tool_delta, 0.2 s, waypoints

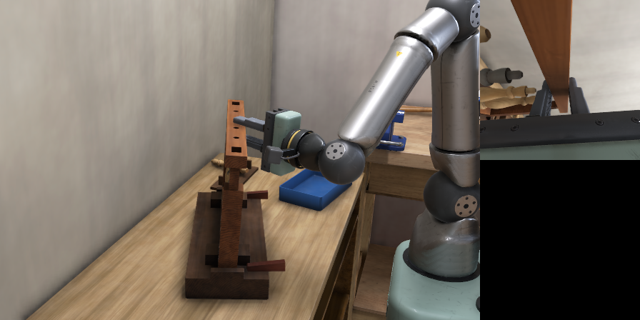R 8 312 1024, -76 -4 65, 5 -100 0, 21. Base. Camera 568, 1 34 94, 100 -2 0

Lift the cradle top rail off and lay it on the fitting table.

R499506500498499498479 B500500500
